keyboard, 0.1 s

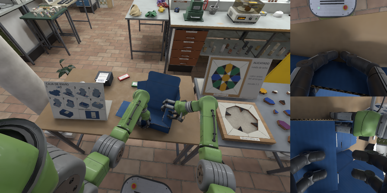R 122 665 412, -71 66 26, -62 -75 22, 42, tips 18 -29 130, 18 30 130, -18 30 130, -18 -29 130. L -12 780 376, 4 99 -16, -97 8 23, 2, tips 18 9 147, 18 -9 146, -18 -10 146, -18 9 146. Base. Camera 801, 0 78 62, 100 0 0

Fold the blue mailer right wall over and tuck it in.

R> a1
